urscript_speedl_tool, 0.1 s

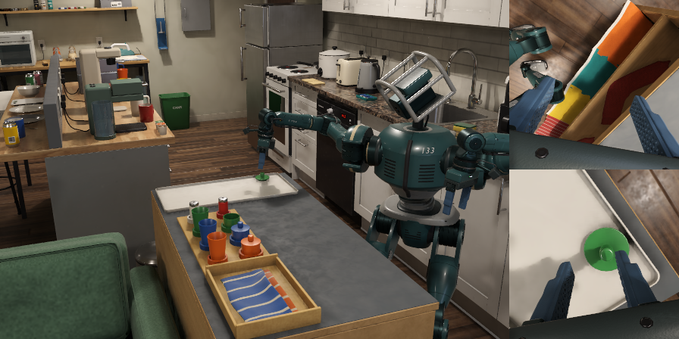R 13 733 2207, -14 99 0, 12 1 99, 44. L 582 648 1504, -12 99 0, -75 -9 -65, 80. Base. Camera 811, -1 32 95, 100 2 0

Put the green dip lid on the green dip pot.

speedl(in_tool([-0.009, 0.056, 0.024, 0.02, -0.03, 0.06]), a=5) # right
rq_move(152) # right
speedl(in_tool([0.000, 0.000, 0.000, 0.00, 0.00, 0.00]), a=5) # left
rq_move(69) # left
set_base([0.000, 0.000, 0.00])
